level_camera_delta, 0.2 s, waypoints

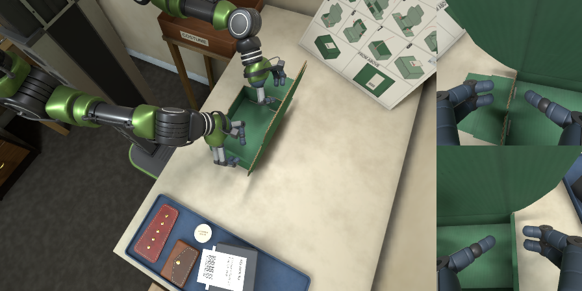R 14 606 215, 54 79 -30, -48 -1 -88, 40, tips 0 -29 129, 12 28 131, -12 28 131. L 141 610 417, 60 79 -15, -38 12 -91, 44, tips 0 31 129, 12 -31 131, -12 -30 131. Base. Camera 706, -8 93 37, 100 9 0

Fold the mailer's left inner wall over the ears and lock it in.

R501496515505500505517t500488511i500512510m500512510 L488491508504502507499t500500500i500499500m500500500 B500500500
